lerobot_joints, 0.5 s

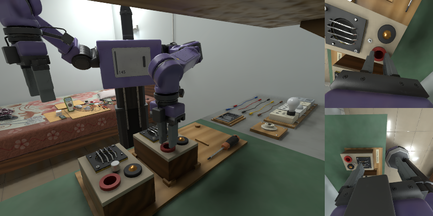R joints 144 39 32 88 -21 -94 111, 544 -307 1095, 0 0 -100, -87 -50 0, 94. L joints 92 1 77 46 -50 -99 14, 618 9 928, 0 0 -100, 87 49 0, 28. Torso joints 761. Camera 1036 -143 1184, -90 30 -32, 32 95 -4
{"right_j1.pos": 144.3, "right_j2.pos": 38.9, "right_j3.pos": 31.7, "right_j4.pos": 87.5, "right_j5.pos": -20.8, "right_j6.pos": -93.6, "right_j7.pos": 110.9, "right_grip.pos": 100, "left_j1.pos": 91.6, "left_j2.pos": 0.6, "left_j3.pos": 77.5, "left_j4.pos": 46.2, "left_j5.pos": -49.9, "left_j6.pos": -99.0, "left_j7.pos": 14.3, "left_grip.pos": 30, "t1.pos": 761.3}

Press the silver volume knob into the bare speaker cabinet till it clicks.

{"right_j1.pos": 144.4, "right_j2.pos": 39.0, "right_j3.pos": 31.7, "right_j4.pos": 87.4, "right_j5.pos": -20.7, "right_j6.pos": -93.8, "right_j7.pos": 110.9, "right_grip.pos": 100, "left_j1.pos": 97.3, "left_j2.pos": 27.0, "left_j3.pos": 78.5, "left_j4.pos": 92.0, "left_j5.pos": -56.6, "left_j6.pos": -90.6, "left_j7.pos": 25.0, "left_grip.pos": 30, "t1.pos": 760.3}
